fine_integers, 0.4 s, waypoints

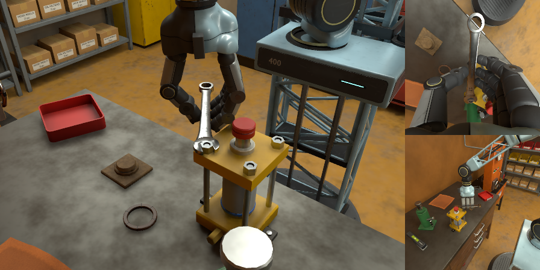R 584 23 1069, -5 6 -100, -61 79 8, 12, tips 0 -20 176, 30 16 178, 0 15 178, -30 15 178. Base. Camera 1010 341 1398, -65 -49 -58, -61 80 0
58411,2342,106882,9981,-29506,-1174,1176,0,-1989,17564,3034,1573,17784,0,1517,17786,-3035,1511,17769,0,0,0

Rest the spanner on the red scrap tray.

57821,1138,106882,10048,-29493,-1156,33,0,267,16570,3034,579,17413,0,219,17246,-3034,492,17357,20,0,4
